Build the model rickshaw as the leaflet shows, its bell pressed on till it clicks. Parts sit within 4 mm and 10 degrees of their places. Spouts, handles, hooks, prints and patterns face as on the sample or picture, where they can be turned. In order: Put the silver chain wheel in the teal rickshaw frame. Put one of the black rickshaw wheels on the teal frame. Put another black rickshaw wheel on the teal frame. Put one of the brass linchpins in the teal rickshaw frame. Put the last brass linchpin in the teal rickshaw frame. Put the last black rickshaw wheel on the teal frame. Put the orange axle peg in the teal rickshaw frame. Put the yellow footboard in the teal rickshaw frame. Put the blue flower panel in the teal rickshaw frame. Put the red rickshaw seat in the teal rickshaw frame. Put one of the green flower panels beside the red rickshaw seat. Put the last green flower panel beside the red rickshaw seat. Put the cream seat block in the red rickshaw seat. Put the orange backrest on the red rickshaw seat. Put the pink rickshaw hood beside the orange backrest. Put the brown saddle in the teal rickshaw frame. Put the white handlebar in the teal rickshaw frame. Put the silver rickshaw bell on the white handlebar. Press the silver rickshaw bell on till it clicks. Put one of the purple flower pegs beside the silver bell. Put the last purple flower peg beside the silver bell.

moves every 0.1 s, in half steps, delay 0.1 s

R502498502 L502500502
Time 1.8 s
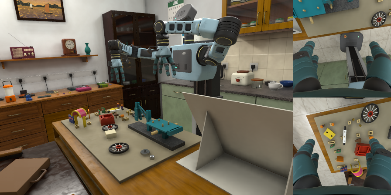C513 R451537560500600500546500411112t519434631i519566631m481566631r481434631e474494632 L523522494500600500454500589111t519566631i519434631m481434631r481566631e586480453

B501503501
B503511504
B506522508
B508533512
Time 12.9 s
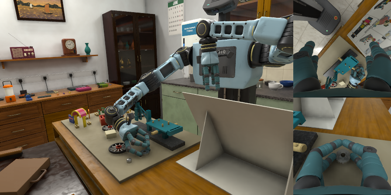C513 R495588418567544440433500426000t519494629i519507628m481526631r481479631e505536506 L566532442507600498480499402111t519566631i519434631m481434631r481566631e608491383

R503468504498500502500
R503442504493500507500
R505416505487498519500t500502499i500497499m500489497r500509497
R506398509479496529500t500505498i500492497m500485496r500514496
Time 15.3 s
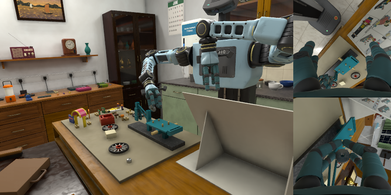C513 R510564475519556420512417445000t519492629i519509629m481525631r481477631e513506589 L566532442507600498480500402111t519566631i519434631m481434631r481566631e608491383

R526592517496492542500t500505498i500493497m500486496r500515495
R527572513497492537500
R515550501498494529500r500514496
R498532490498494521500t500498501i500503501m500495499r500505499
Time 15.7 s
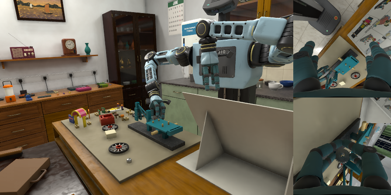C513 R514579477510558419533421448000t519494628i519507628m481524631r481478631e511509588 L566532442507600498480499402111t519566631i519434631m481434631r481566631e608491383

R491516487
Rt500498501
R497502496501500504500t500501499i500497499m500491497r500510497
R500500498t500505498i500492497m500486496r500515496
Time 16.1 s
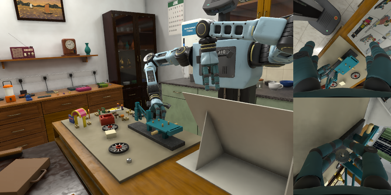C513 R512583476508558419539423450001t519492629i519509629m481525631r481477631e510511586 L566532442507600498480500402111t519566631i519434631m481434631r481566631e608491383

hold
hold
Rt500498501i500503501m500495499r500505498
hold
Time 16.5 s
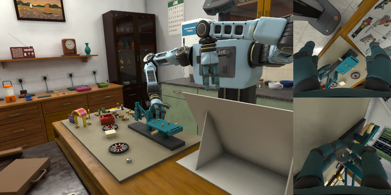C513 R512583476507558419540424449000t519494629i519507629m481524631r481478631e510512586 L566532442507600498480499402111t519566631i519434631m481434631r481566631e608491383

Rt500498501m500495499
Rt500501500i500498499m500491498r500510498
R506500499t500505498i500493497m500486496r500515496
hold
hold
